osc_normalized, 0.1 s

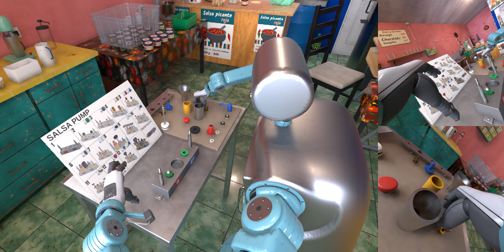R 485 -448 23, 0 0 -100, 90 -44 0, 16, tips 16 31 124, 21 61 126, 4 63 125. L 488 193 176, 15 -62 -77, -64 53 -56, 96, tips 15 12 123, 21 -106 124, 4 -106 125. Base. Camera 153 509 730, 30 -71 -63, -93 -36 -3

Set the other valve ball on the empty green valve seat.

[0.000, 0.000, 0.000, 0.000, 0.000, 0.000, 0.81, 0.000, 0.000, 0.000, 0.000, -0.013, 0.001, 0.000, -0.007, 0.000, 0.000, 0.000, 0.000, 0.000, 0.000, 0.000, -1.00, 0.000, 0.000, 0.000, 0.000, 0.000, 0.000, 0.000, 0.000, 0.000, 0.000, 0.000, 0.000]
